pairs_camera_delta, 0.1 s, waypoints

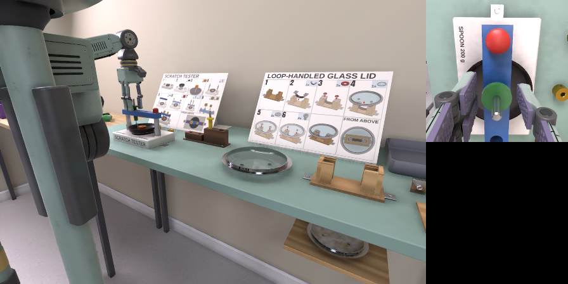R -325 -152 901, 2 95 31, 56 -27 78, 42. Base. Camera 274, -2 -95 -31

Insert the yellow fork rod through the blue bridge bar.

position x=-1 y=-38 z=-12 rotation rx=-0.2 ry=+0.5 rz=+0.2 | base forward=+0 left=+0 turn_left=+0.0
